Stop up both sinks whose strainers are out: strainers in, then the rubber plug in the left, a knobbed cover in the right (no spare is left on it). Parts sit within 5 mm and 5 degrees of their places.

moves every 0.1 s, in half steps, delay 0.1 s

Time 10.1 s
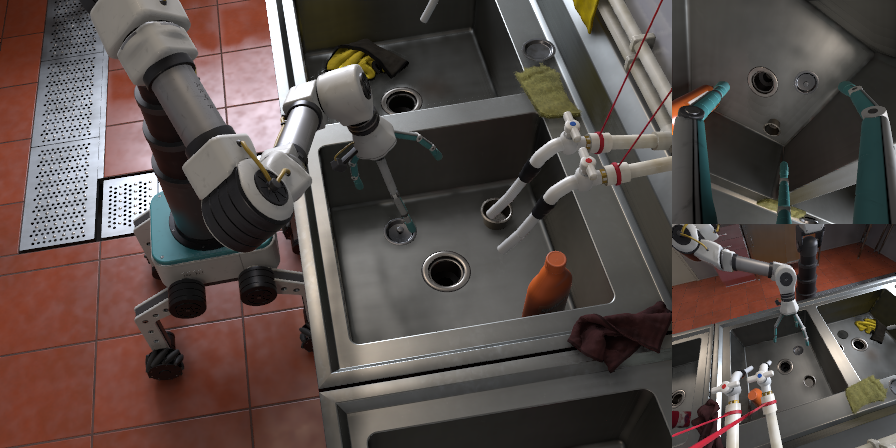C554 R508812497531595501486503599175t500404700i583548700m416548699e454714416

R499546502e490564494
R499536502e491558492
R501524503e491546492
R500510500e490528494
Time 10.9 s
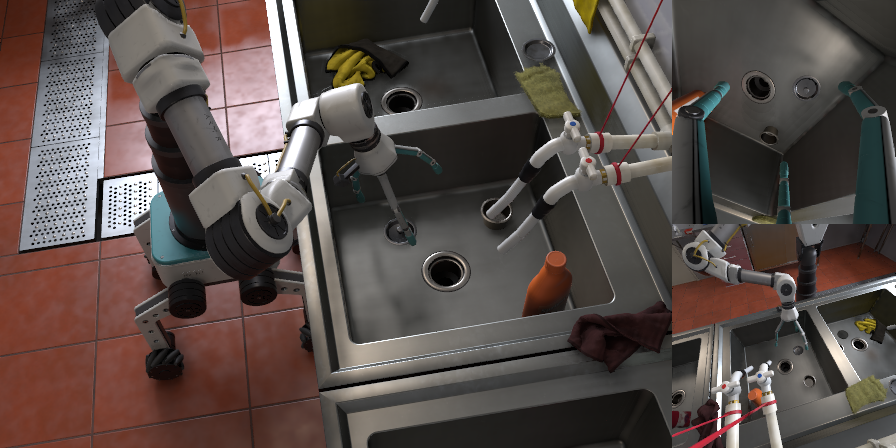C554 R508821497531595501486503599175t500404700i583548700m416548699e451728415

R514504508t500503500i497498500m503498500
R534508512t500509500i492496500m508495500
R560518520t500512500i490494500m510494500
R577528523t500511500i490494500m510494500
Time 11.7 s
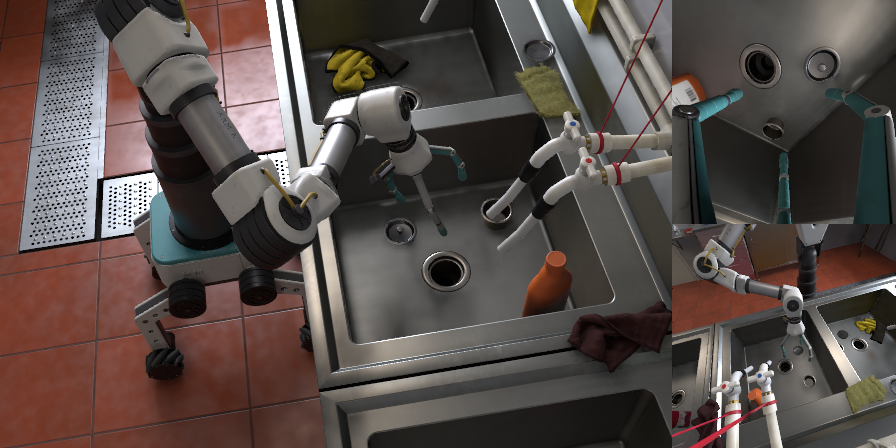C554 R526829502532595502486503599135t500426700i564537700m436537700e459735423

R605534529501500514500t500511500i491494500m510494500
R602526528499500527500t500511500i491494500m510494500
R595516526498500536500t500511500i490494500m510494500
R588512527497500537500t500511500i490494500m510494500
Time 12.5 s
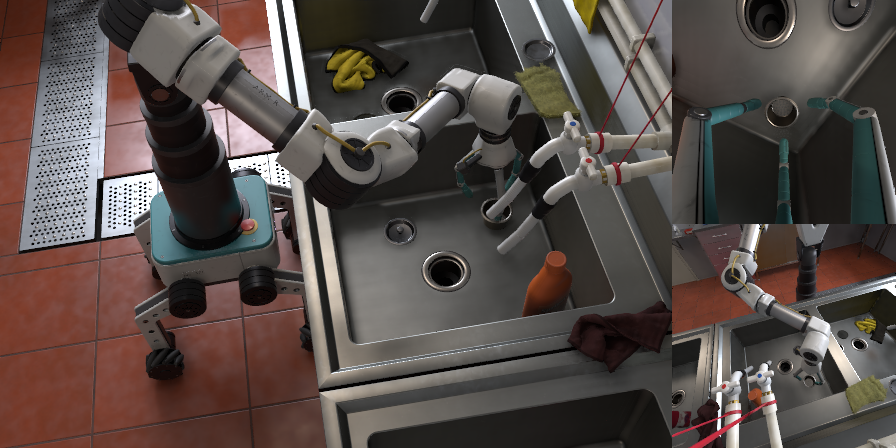C554 R556838510503600501486500599075t500456700i539522700m462521700e483740453

R511516504t500512500i489494500m511494500
Rt500513500i489494500m511494500
Rt500513500i489494500m511494500
Rt500513500i489494500m511494500
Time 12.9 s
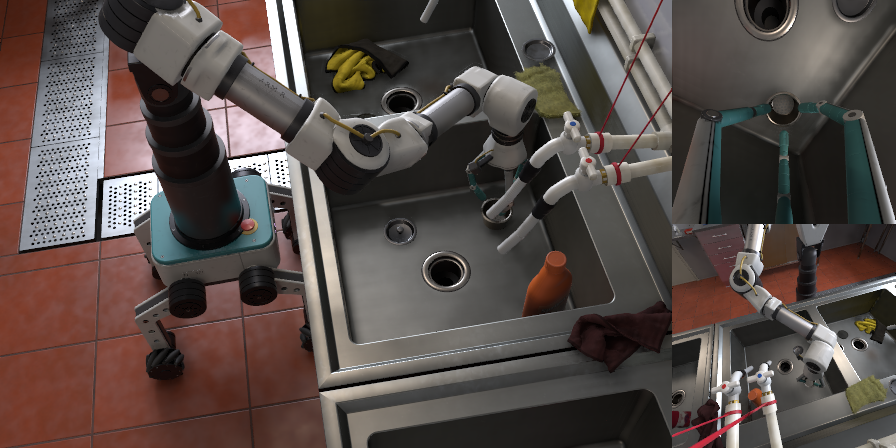C554 R558841511500600500486500599043t500473700i526515700m476514700e486740460

Rt500513500i489494500m511494500
Rt500506500i489494500m505497500
Rt500505500i495497500m505497500
Rt500502499i498499499m502499499
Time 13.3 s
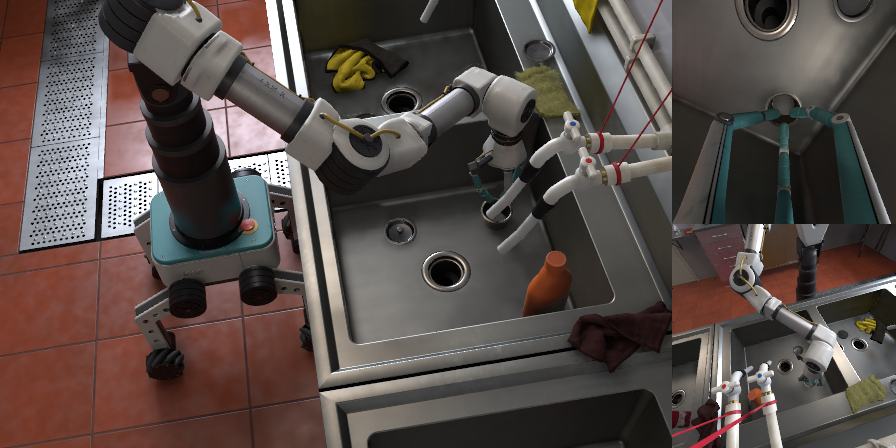C554 R558841511500600500486500599015t500486700i512507700m487508700e486740460

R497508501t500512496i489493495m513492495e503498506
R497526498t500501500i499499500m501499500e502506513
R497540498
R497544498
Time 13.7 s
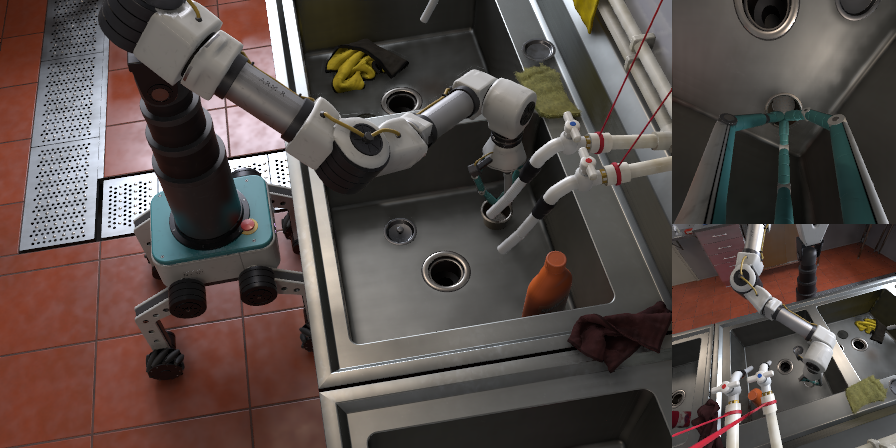C554 R558844511500600500486500599004t500492699i507504698m493504698e486740460

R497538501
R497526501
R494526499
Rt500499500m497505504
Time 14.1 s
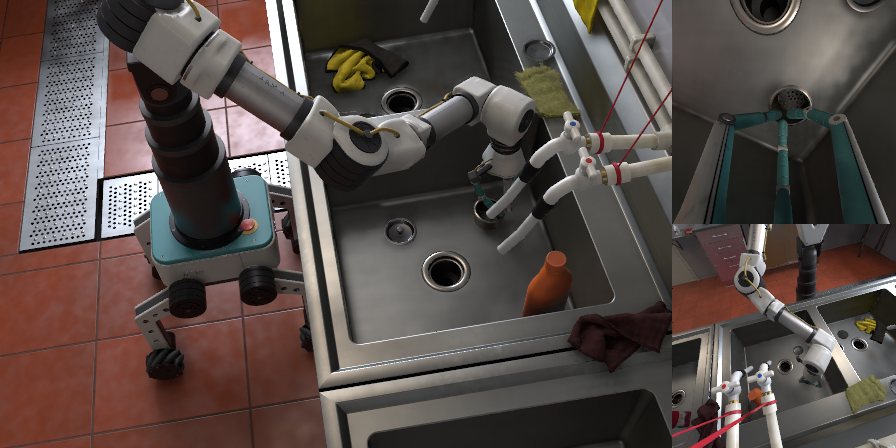C554 R558849511500600500486500599004t500492698i507505699m493504698e486743463

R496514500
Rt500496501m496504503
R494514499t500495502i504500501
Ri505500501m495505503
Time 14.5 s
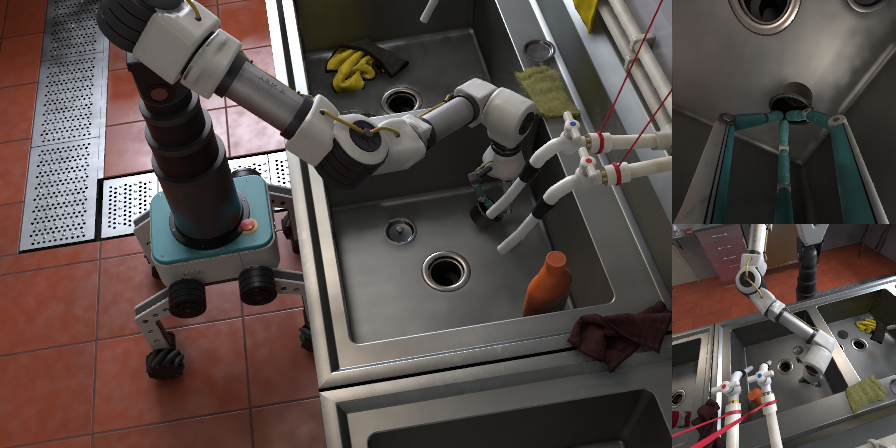C554 R558849511500600501486499599004t500492698i507506699m493504698e486743464

R494512499t500494502m494505503
R494500499i506500502m494505504
R494486499t500493503i507501502m493506504
R494468499t500493503i507501502
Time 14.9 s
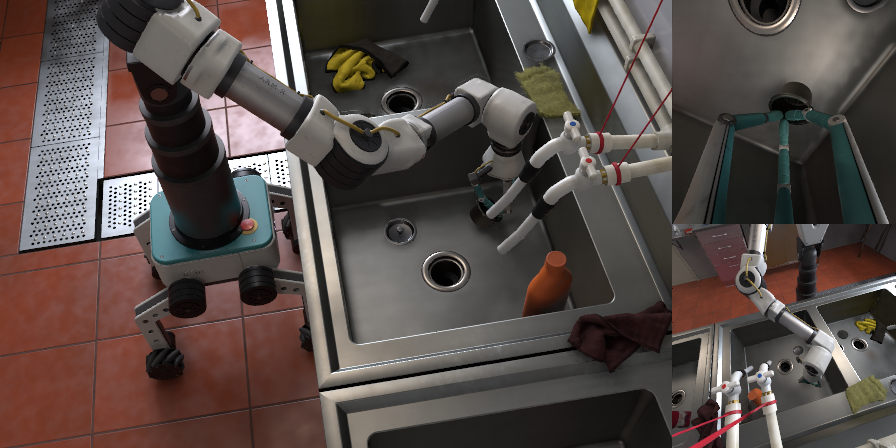C554 R558849511500600501486499599005t500491699i508505699m493504699e486743464

R496456500t500494502
R497458501t500500499i500501500m501499499
Rt500503499i497500500m503497498
Rt500504499i497500499m504497498
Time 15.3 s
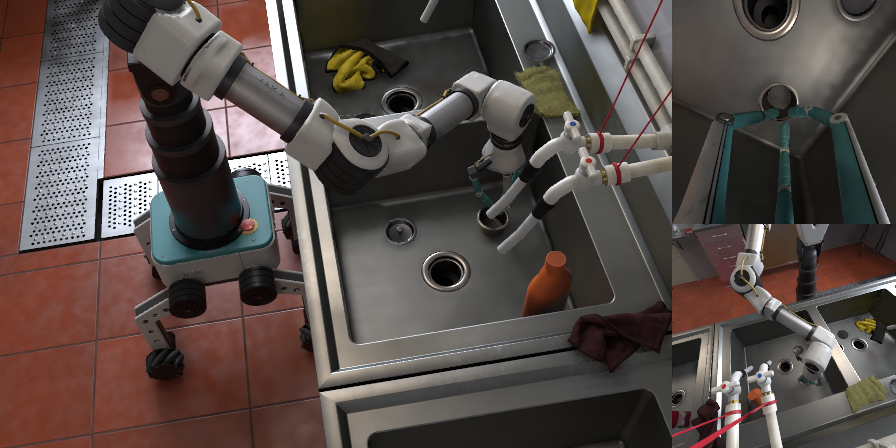C554 R558843511500600500486500599017t500485700i513506700m487508701e486741460

hold
Ri499500499
hold
R496500495
R490506485
R485514478498500499500
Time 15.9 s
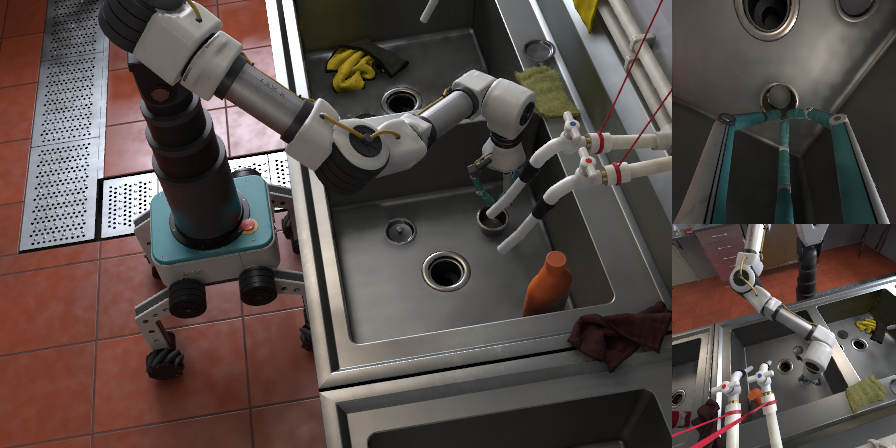C554 R558843511500600500486500599010t500489700i510506699m490506700e486741460

R484524475
R488530481
R490530490
R493526496
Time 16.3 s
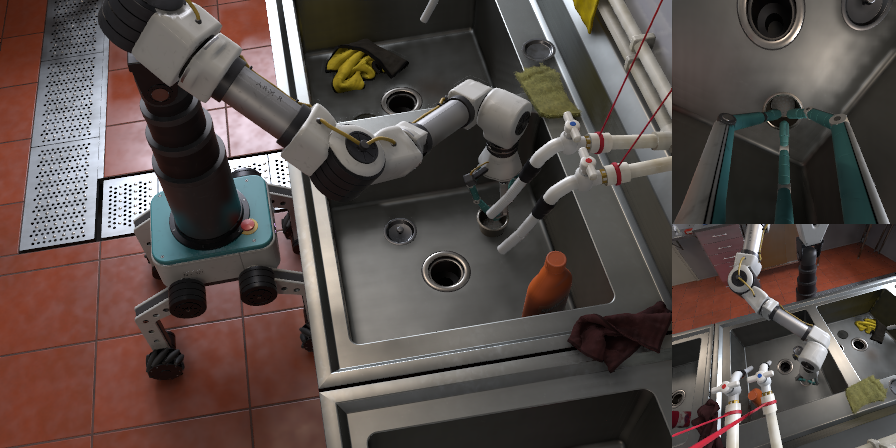C554 R556846507500600500486500599010t500489700i510506699m490506700e484742458

R496518500
R499510502
hold
hold
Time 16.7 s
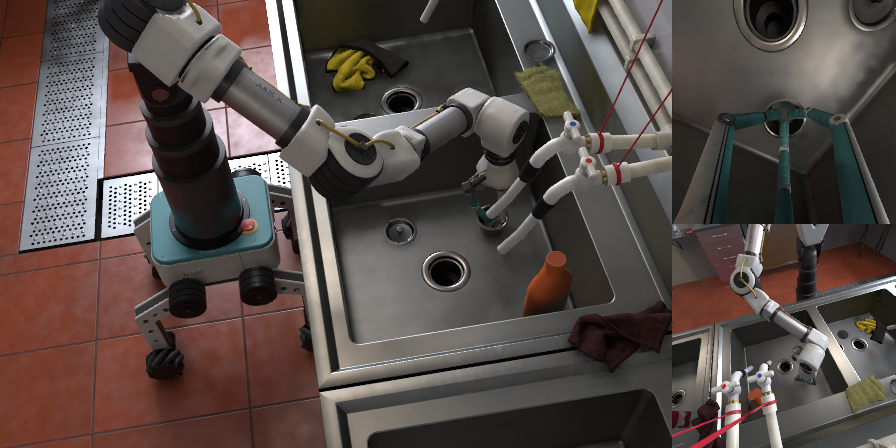C554 R555851506500600500486500599009t500489700i510506699m491506700e484743459

Rm499500500
hold
Ri500500501
Rt500498500i502501501m496501500
Rt500492500i508505501m490504500
Rt500491500i512506500m487506500
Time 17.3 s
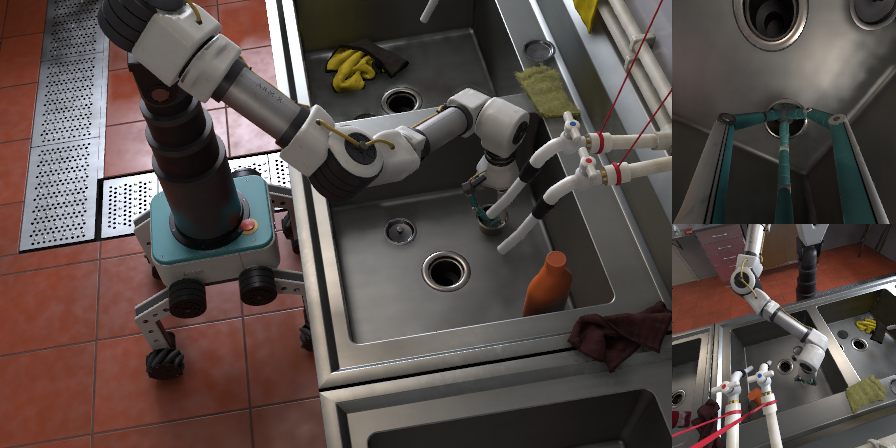C554 R555851506500600500486500599010t500488700i510506700m490506699e484743459

Rt500490500i513507500m487507500
Rt500490501i513508502m486508502
Rt500489501i513508502m486508503
Rt500488502i513509503m486508504
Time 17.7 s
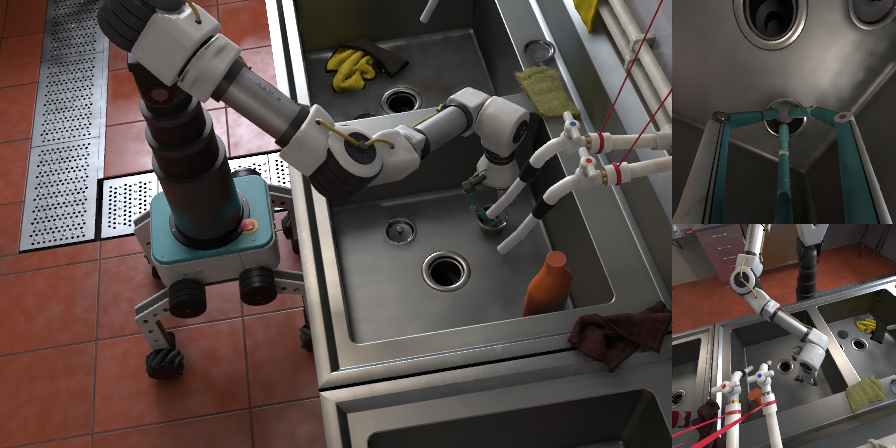C554 R555850506501600500485500599018t500485698i514507697m487507696e484743459

R497498498t500487502i514510503m485509504
R497494498t500487503i514510504m484510505
R496484500t500486503i515511505m483510505
R497474498t500485503i516511505m482510505
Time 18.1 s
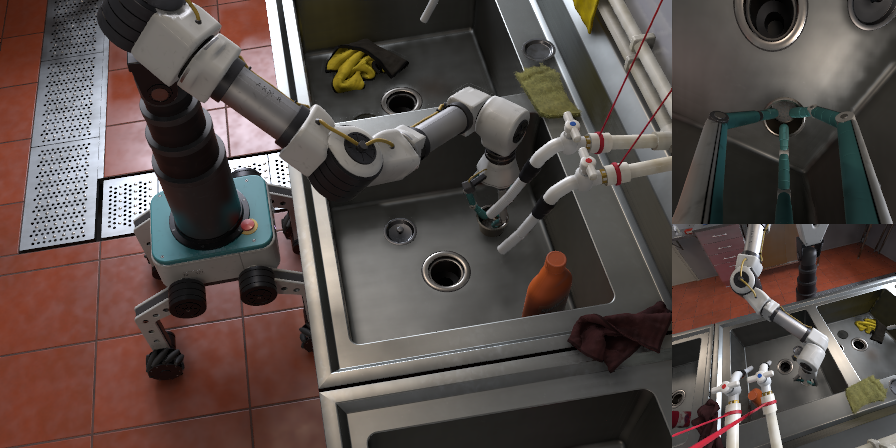C554 R555850506500600500486500599019t500483698i514507697m487508697e484743458

R489468491500502500500i516512505m481511505
R476468477500504500500t500484504i517513505m480512505
R458474460500510500500t500483504i518514504m479512505e479482440
R446480449500514500500t500482504i519514504m477513505
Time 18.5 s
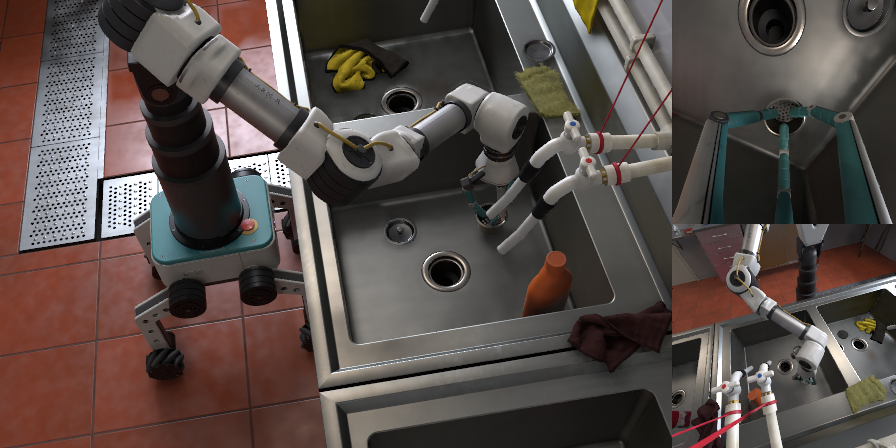C554 R554846505500600500486501599019t500483698i515507698m487508698e483742455

R434486438500518500500t500481504i520515504
R426492431500522500500t500480504i520516504m475514505
R422498426500524500500i521517504m474515505
R424500427500524500500t500479504i522518505m473516506
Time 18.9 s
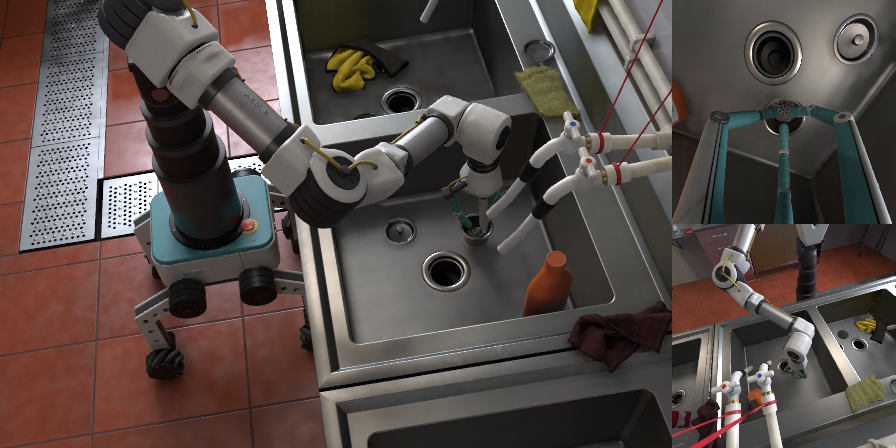C554 R544844495501600499496501600019t500483698i515507698m487507698e476739441

R432504434500520500500t500478504i523519505m472516506
R442508444500516500500t500477505i524519505m471517506
R456512459501510503500t500476504i524520505m470518505
R469514473499508502500i525521505m469519505
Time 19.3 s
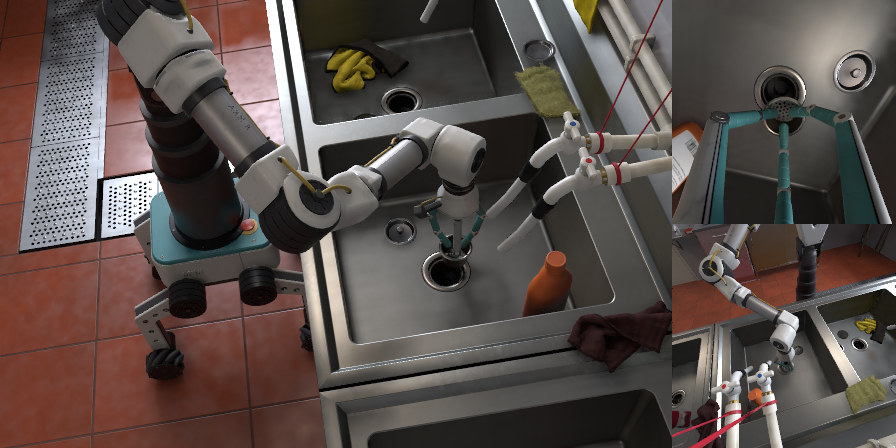C554 R533844483501600499508500600019t500483699i514507698m487507699e467736430

R485510487t500475504i526522505m468519505
R491504495500502500500i527522505m467520505
Ri528523505
Ri528524504m465521504
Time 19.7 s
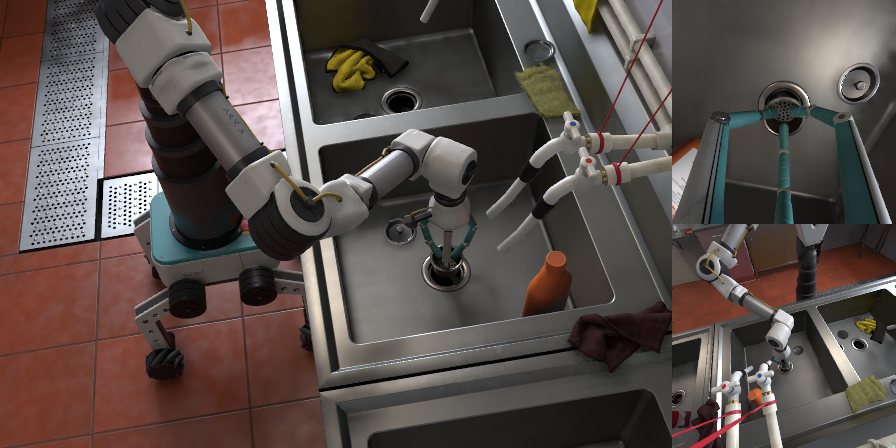C554 R529847480500600499512500599020t500483699i515507699m487507699e464736427

Ri529524504m464522504
Ri530525504m463522504
Ri531525504m462522504
Ri531526504m461523504
Ri532527504
Ri533527504m459524503
Rt500474504i534527504
Ri535527504
Ri536528504
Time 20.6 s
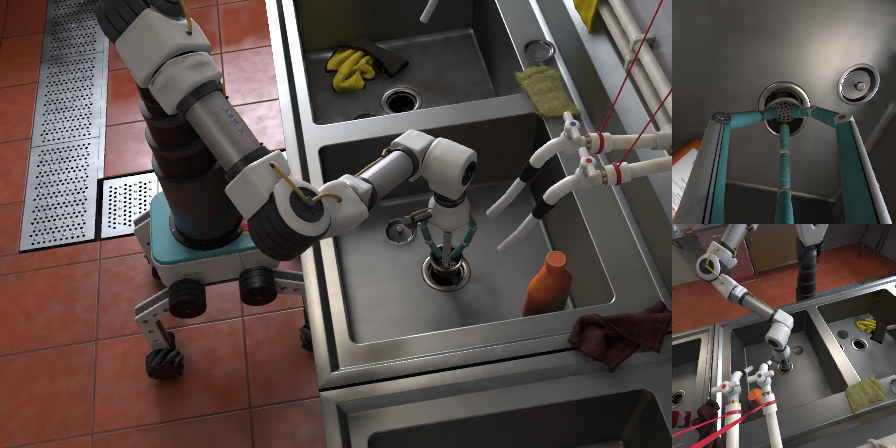C554 R529847480500600500511500599019t500484699i514509699m486509699e464736427

hold
Ri537528503m458523504
hold
R500508500i538528503
R503522499
R503536499m458522503
R501542498
